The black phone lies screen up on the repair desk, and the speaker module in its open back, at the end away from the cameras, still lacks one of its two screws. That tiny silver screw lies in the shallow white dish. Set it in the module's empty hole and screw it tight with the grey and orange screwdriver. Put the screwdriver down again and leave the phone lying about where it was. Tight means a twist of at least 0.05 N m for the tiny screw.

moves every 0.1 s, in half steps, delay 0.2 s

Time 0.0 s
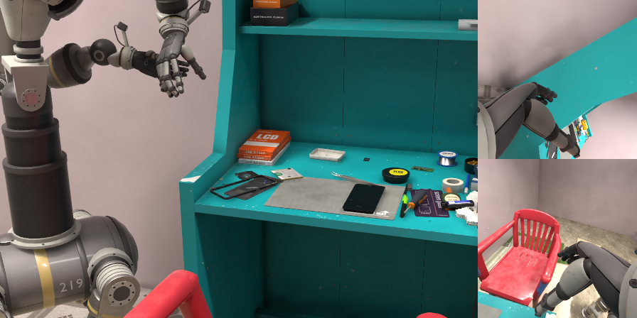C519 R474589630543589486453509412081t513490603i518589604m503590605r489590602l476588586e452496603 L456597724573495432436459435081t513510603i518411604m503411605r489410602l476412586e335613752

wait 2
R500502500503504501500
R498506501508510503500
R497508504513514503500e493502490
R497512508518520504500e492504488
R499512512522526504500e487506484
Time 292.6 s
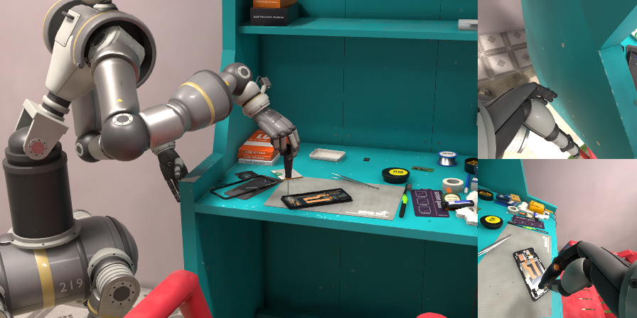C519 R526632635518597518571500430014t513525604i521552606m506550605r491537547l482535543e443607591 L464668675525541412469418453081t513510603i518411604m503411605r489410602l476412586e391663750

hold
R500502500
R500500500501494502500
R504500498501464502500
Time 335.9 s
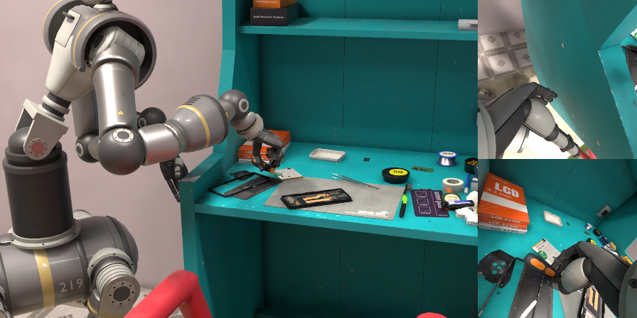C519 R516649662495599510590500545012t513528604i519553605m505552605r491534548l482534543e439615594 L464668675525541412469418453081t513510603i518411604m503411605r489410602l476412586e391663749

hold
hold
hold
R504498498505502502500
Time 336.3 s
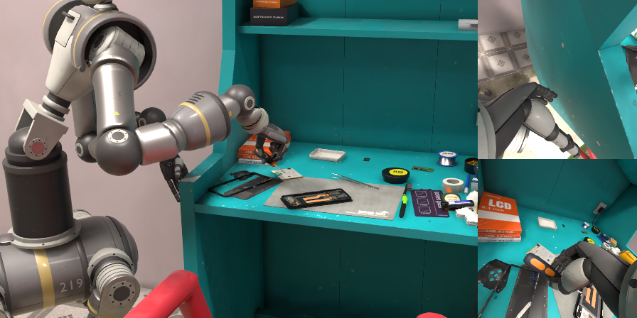C519 R517645660491598518590500543012t513528604i519553605m505552605r492535547l482535543e439615594 L464668675525541412469418453081t513510603i518411604m503411605r489410602l476412586e391663749

R508494498513504504500t499513496r500501499
R514492497522506509500
R520490494531506511500
R523486493537508515500
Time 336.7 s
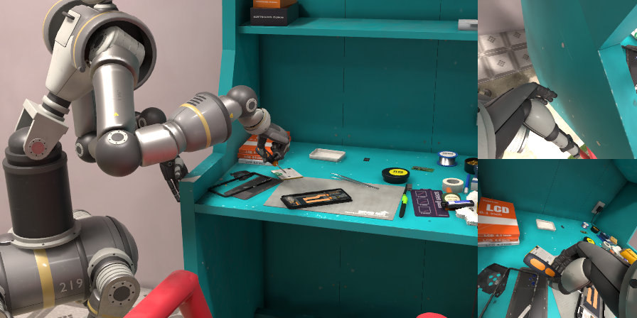C519 R518644660489596525591499541012t512528604i519553605m505552605r492535547l482535543e438616594 L464668675525541412469418453081t513510603i518411604m503411605r489410602l476412586e391663749

R524486494540510516500
R524486494539510514500
R524488494539510514500
R524494494539510514500
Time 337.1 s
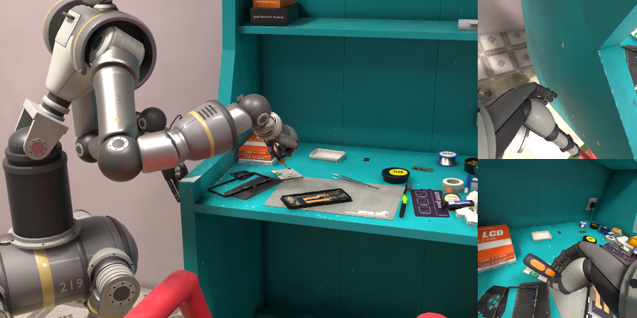C519 R523640660481582554594499534012t512528604i519553605m505552605r492536547l482535542e439621597 L464668675525541412469418453081t513510603i518411604m503411605r489410602l476412586e390663749

R522500495540508513500
R522504495542508512500
R523510497541508510500
R523514497539508511500
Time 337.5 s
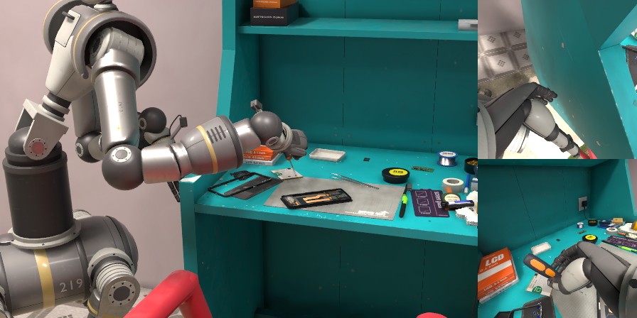C519 R528639660479563575596499528012t512528604i519553605m505552605r492536547l482535542e440626600 L464668675525541412469418453081t513510603i518411604m503411605r489410602l476412586e391663749

R523514497539508511500
R521512496539508509500
R519512497536508509500
R515510499526506507500
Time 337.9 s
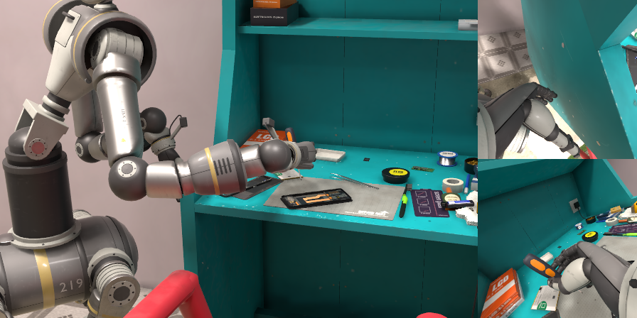C519 R533640659480535591598499522012t512528604i519553605m505552605r492536547l482535542e441635607 L464668675525541412469418453081t513510603i518411604m503411605r489410602l476412586e391663749

R509506500515504503500
R504502500507502501500
hold
R500500500
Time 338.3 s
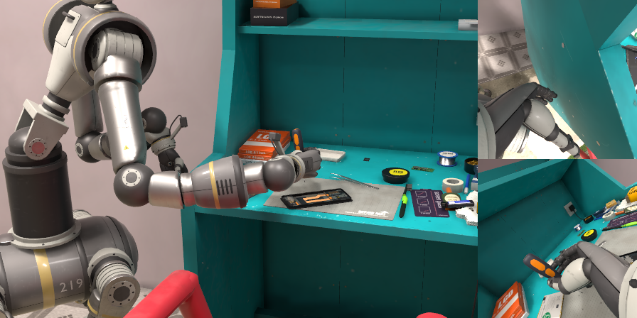C519 R535642659482518597598500518012t512528604i519553605m505552605r492536547l482535542e442641613 L464668675525541412469418453081t513510603i518411604m503411605r489410602l476412586e391663749

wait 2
R500504500
R500508500
R501510497
R502510495t499513496
